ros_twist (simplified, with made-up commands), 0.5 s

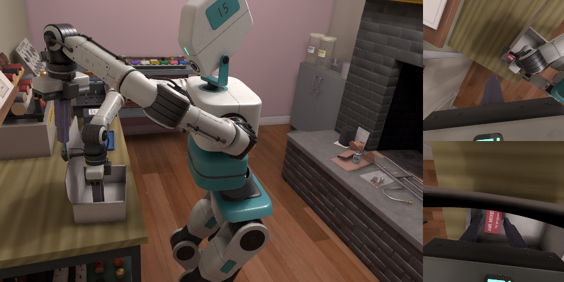R 464 111 849, 0 0 -100, -6 -100 0, 59. L 532 216 1150, 9 -1 -100, -73 -68 -6, 0. Base. Camera 378 1107 1559, -25 -87 -43, -97 24 7

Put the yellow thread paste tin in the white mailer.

right_twist: {linear: {x: -0.025, y: -0.119, z: 0.163}, angular: {x: 0.00, y: -0.07, z: -0.09}}
right_gripper: {position: 0.059}
left_twist: {linear: {x: 0.000, y: 0.000, z: 0.000}, angular: {x: 0.00, y: 0.00, z: 0.00}}
left_gripper: {position: 0.000}
cmd_vel: {linear: {x: 0.000, y: 0.000}, angular: {z: 0.000}}
